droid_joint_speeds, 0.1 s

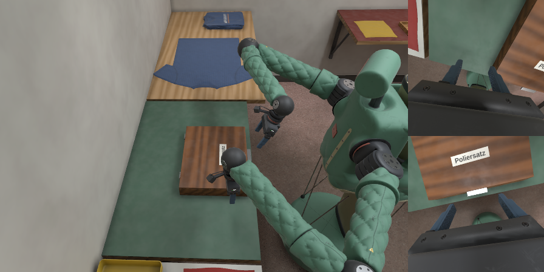R joints 104 30 -84 137 -96 97 -74, 515 8 183, 41 0 -91, 1 -100 0, 98. L joints 114 63 -103 120 -76 92 -118, 646 317 172, 0 0 -100, 10 -100 0, 60. Torso joints 498. Base. Camera 689 1015 1189, 6 -71 -70, -100 -5 -3

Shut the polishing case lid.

done
